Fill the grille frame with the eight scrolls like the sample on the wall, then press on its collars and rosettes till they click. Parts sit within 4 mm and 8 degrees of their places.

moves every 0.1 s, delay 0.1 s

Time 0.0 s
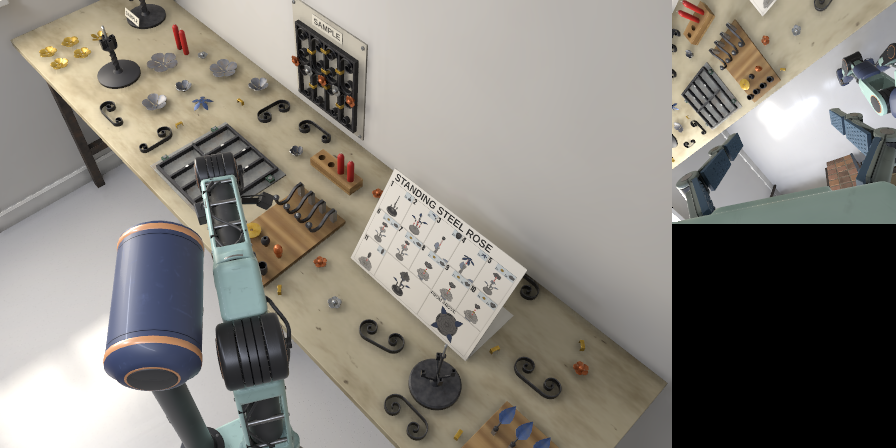C553 R441770444491597523535525410138e471698343

hold
B501502501
B505506505
B510512511
B515518516
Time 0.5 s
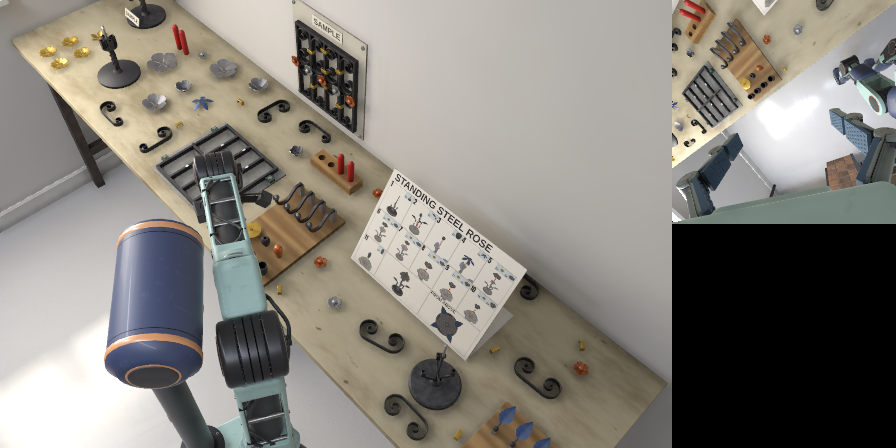C553 R441770445491597523536525410138e471698344

B519524521
B522528525
B525531527
B527534530
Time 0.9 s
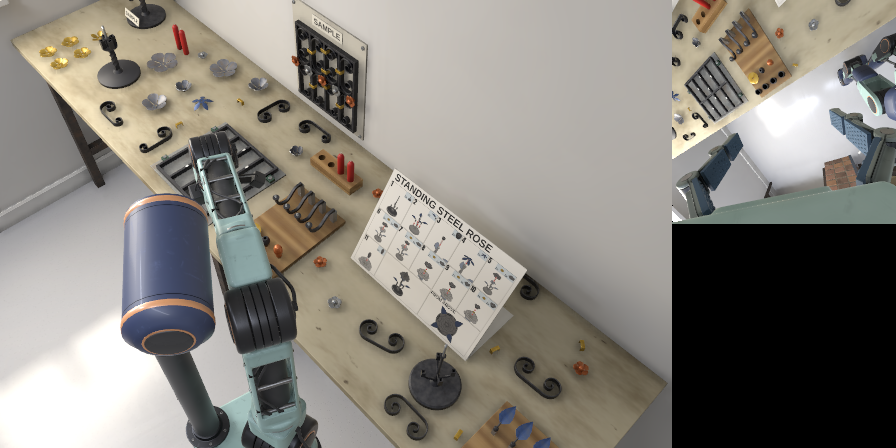C553 R435770459489597522543525413138e473698361

B528536532
B529537532
B528536531
B527534529
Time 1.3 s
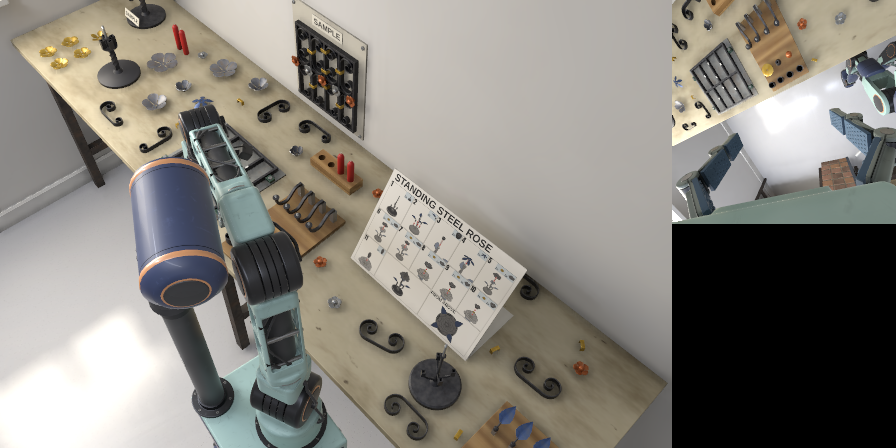C553 R427770473487597521550525417138e473698377

B523530526
B521526523
B517521519
B513516515
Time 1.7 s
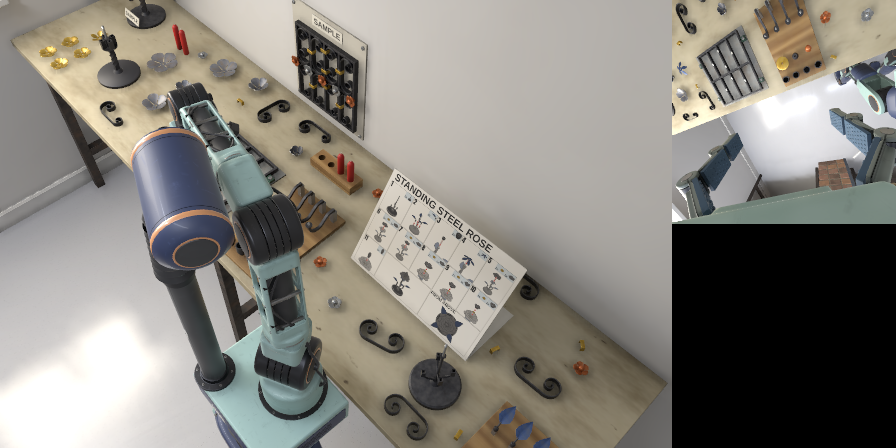C553 R419770487486597520557524421138e473698397

B508511510
B504505504
hold
hold
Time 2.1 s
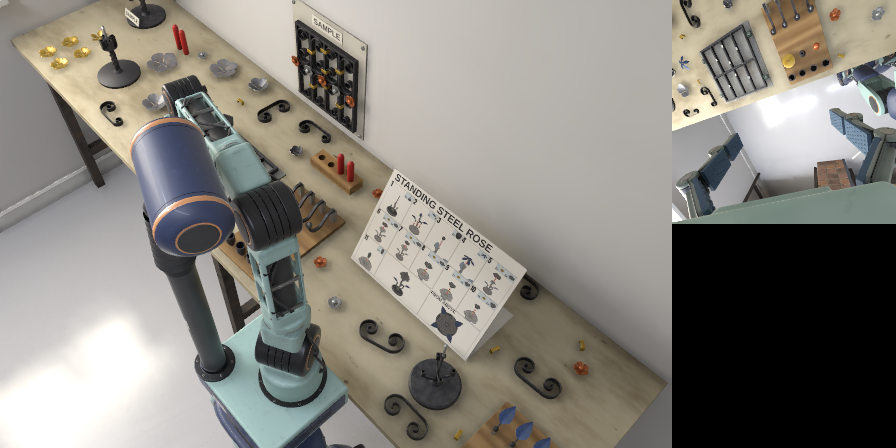C553 R417770490485597520558524422138e472698401

hold
hold
hold
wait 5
Re496500498
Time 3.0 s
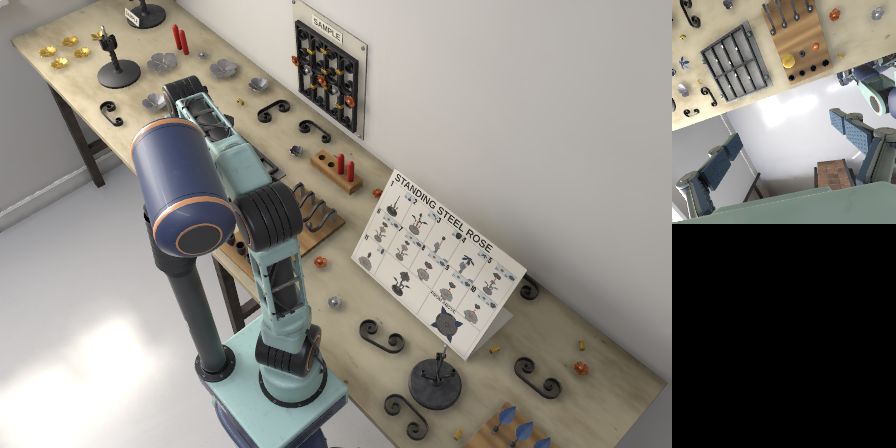C553 R417770490485597520558525422138e472698401

hold
R502500499500501500460
R514501500500503500460
R529503501500507500460
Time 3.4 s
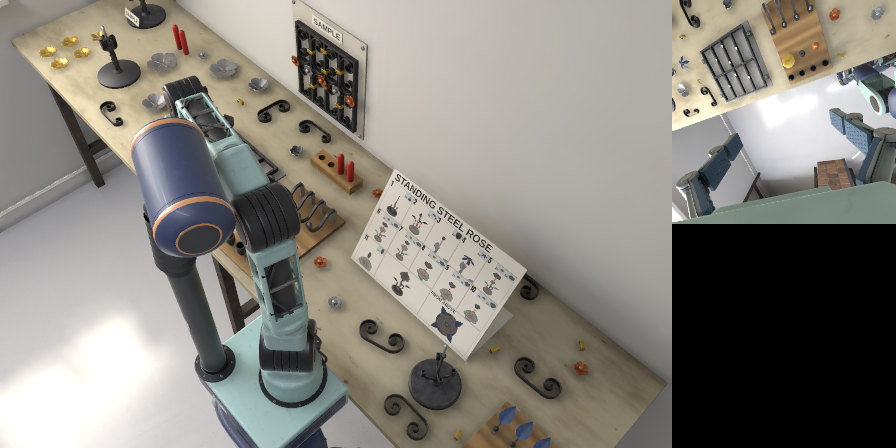C553 R418770490485597520557525422135e471698399

R546504501500511500460
R558504501500514499460
R564505501500515499460e505499481
R566506501500516499460e507500485
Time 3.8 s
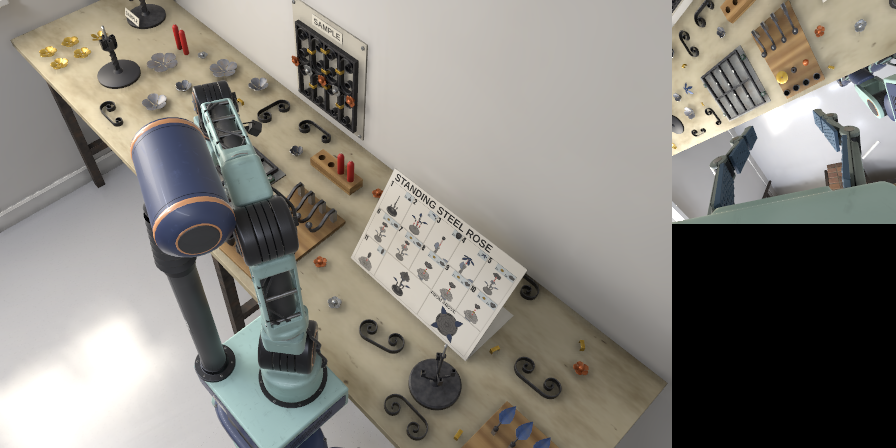C553 R435771490488597522545525414091e472697392

R566506501499516500460
R567506501499516499460
R565506501500516499500
R565505501500516499500
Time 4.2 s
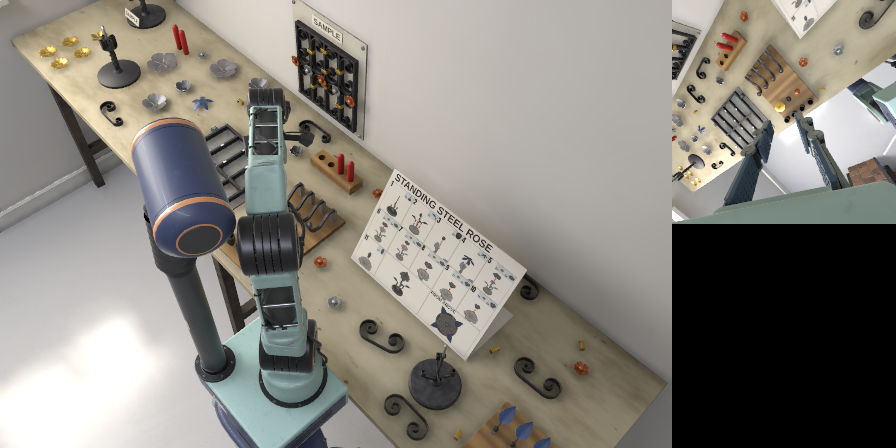C553 R464774490493597523524524406032e474697387

R565505501500515499500
R566506502500516499500
R566506502500516499500
R565506501500516499500
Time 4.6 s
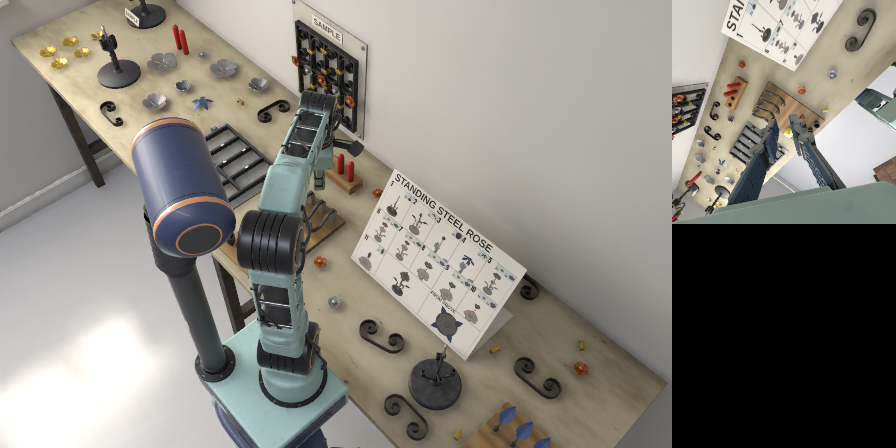C553 R496777491500597525498524403021e475697390

R565506501500516499500
R566506501500516499500
R566505502500516499500
R566505502500516499500
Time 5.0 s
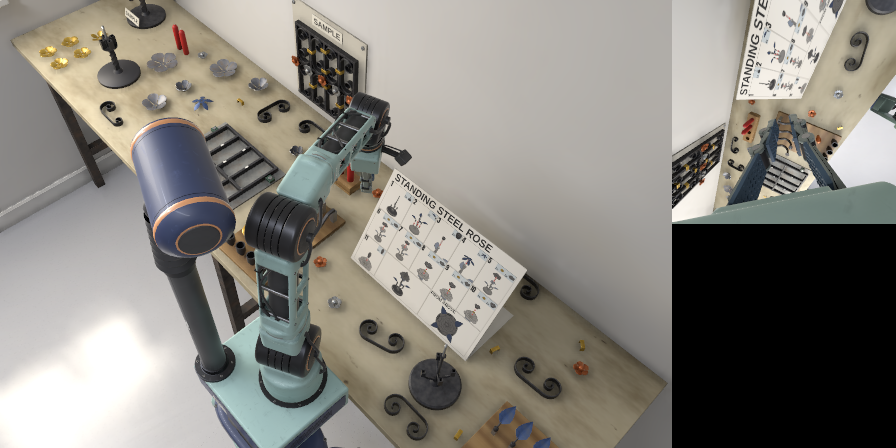C553 R524779491505597524475524406021e480698400

R564506502500516499500
R564506501500516499500
R565506501500516499500
R565506501500516499500
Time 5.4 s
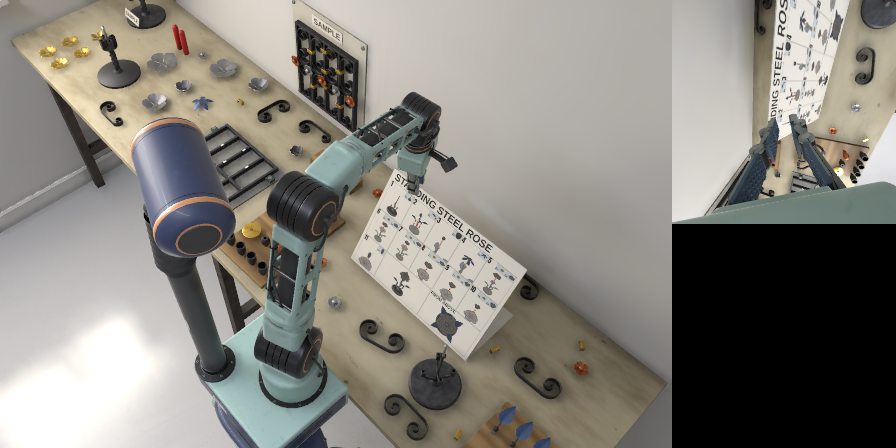C553 R549781491510597521456524413021e487700409

R566506502500516499500
R565505502501515499500
R560505501501514499500e529520529
R551504501500513499500
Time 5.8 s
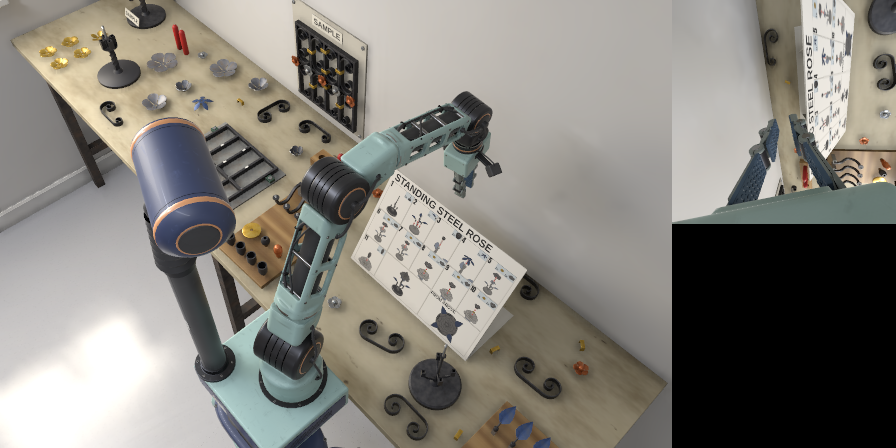C553 R577784492515597518437523426021e501707423

R538504502500510499500
R524503501501506499500
R511500499
R502499500
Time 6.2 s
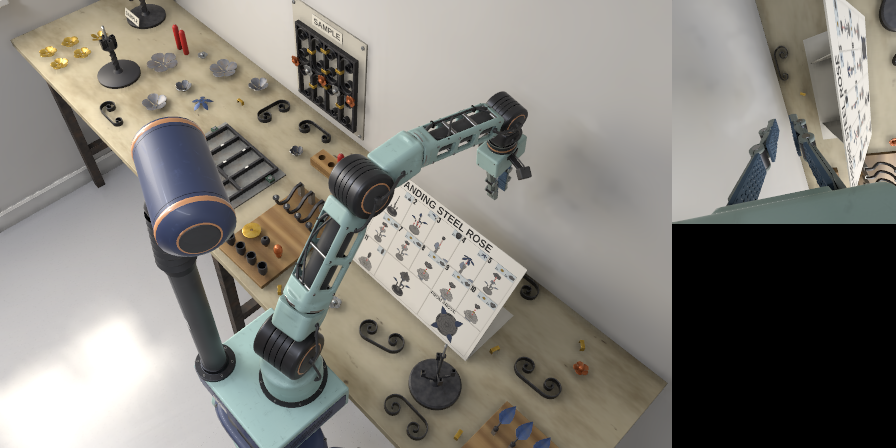C553 R595785492517597516427523436021e511715431

R500500501500500499500
R500500500
R500500500
hold
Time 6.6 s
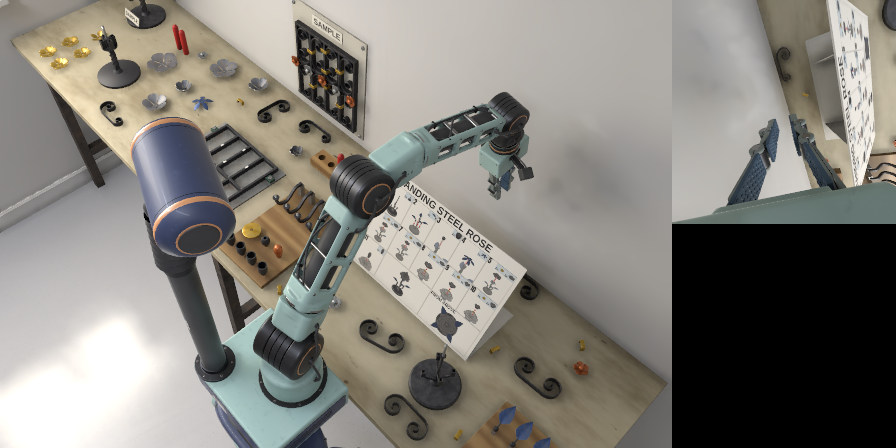C553 R595785492518597516427524436021e511715431

hold
R504510498
R509522495
R515537491
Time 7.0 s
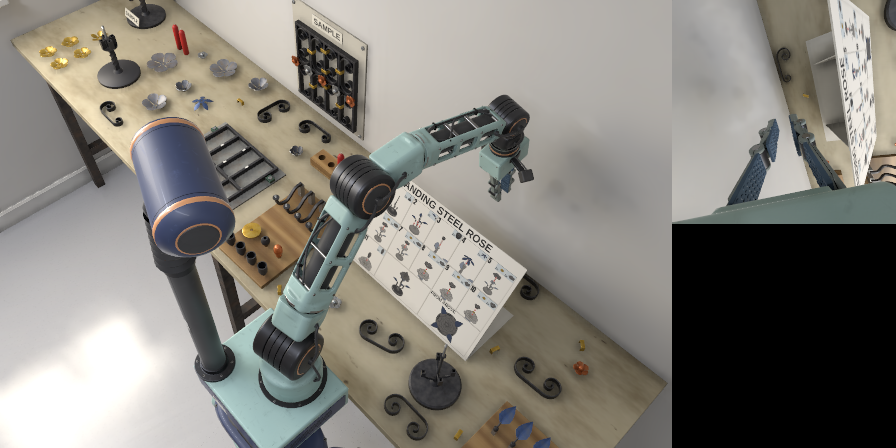C553 R596788491518597516427524436021e511715431

R520547489
R523554487500499500500
R524557486
R523558486
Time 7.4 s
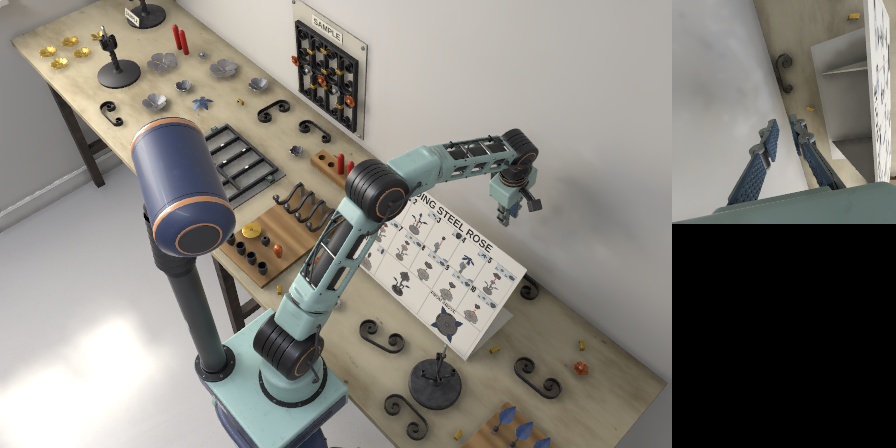C553 R605809486518597516427524436021e517720433

R523557487
R523557487
R522557488
R520552489500499499500
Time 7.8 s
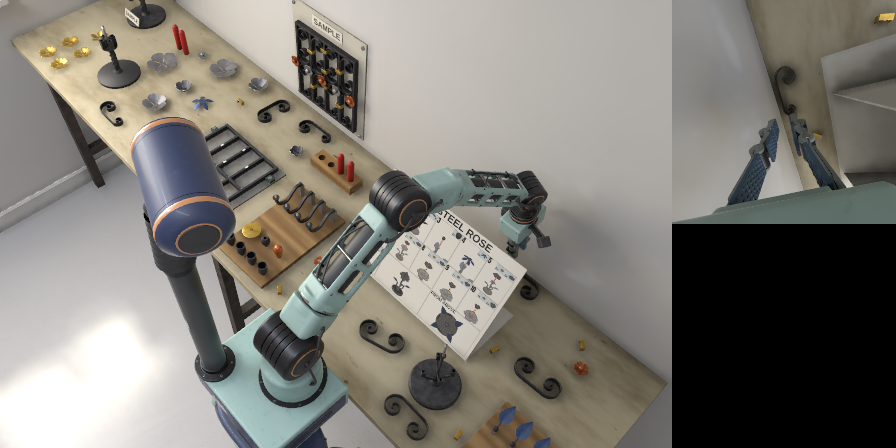C553 R615834481517597516427523436021e529730435

R517547490
R511536494
R505524496
R502511499
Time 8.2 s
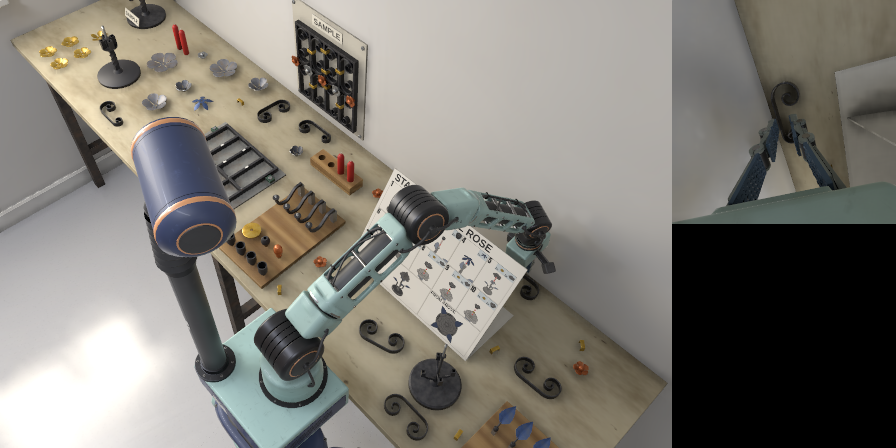C553 R622853477518597516428524435021e538742436

hold
hold
hold
hold
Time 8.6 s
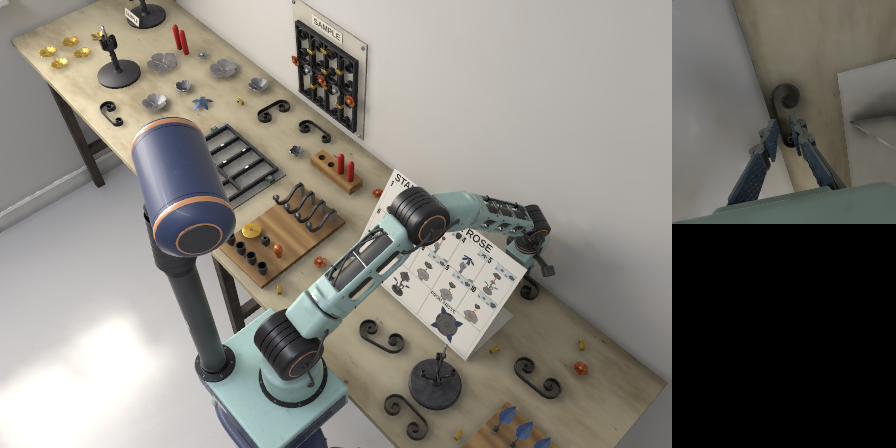C553 R622854477518597516428524435021e539743436

hold
R503501503
R506502506501500501500
R506503506
R504503503
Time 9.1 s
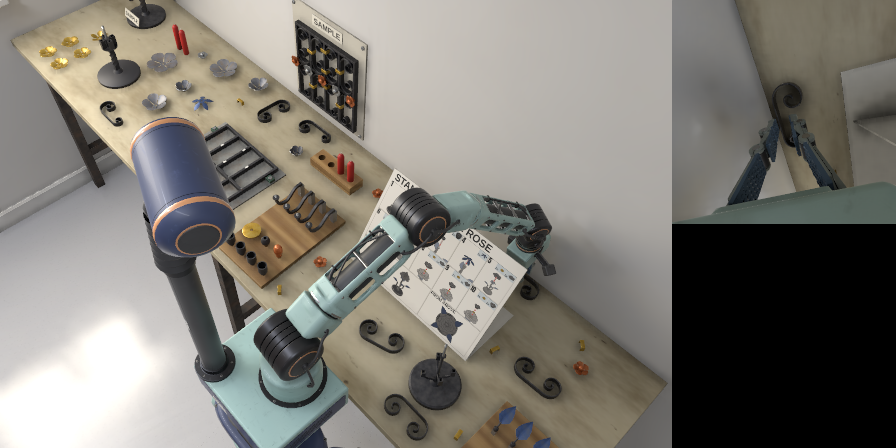C553 R623855478518597516428524435021e540745436

R502503502
R502503502
R501508501
R500513500
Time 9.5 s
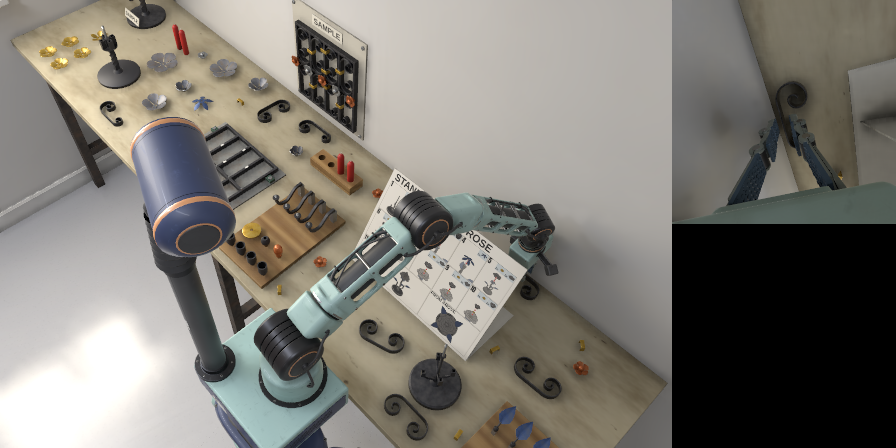C553 R625856479517597517428524435021e541747437

R500511500
R500505500
hold
R499501500
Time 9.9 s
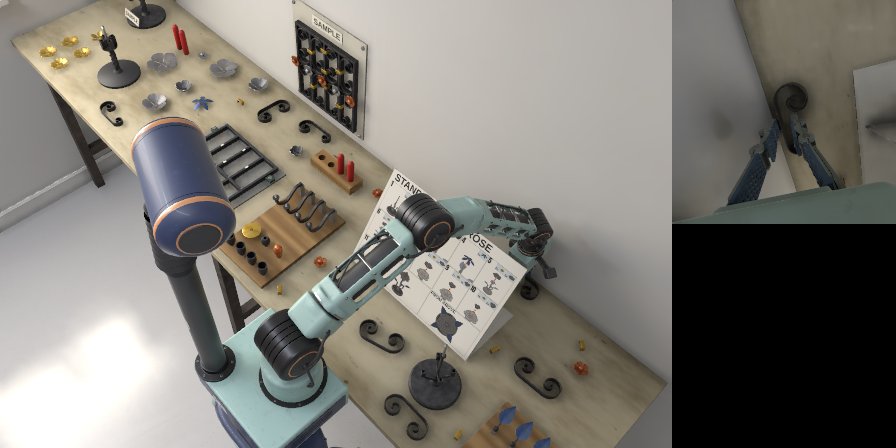C553 R625860479517597517428524435021e542750437

R500501500500500500478
R500500500
hold
hold
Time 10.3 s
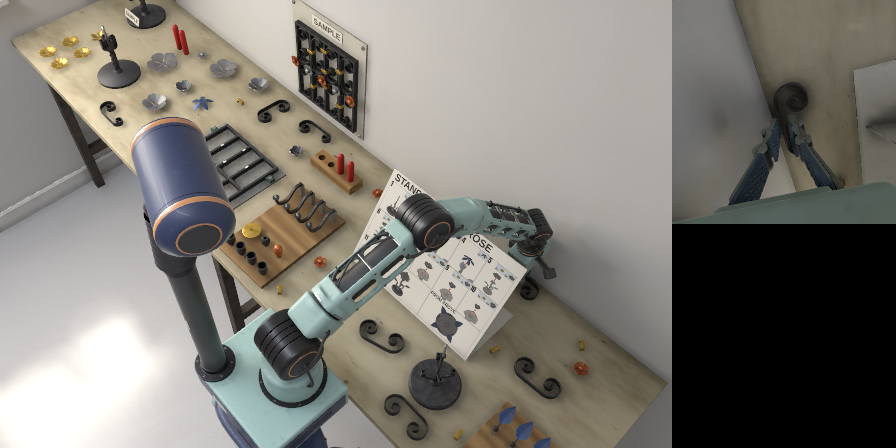C553 R625860479518597517428524435009e542750437

hold
hold
hold
hold
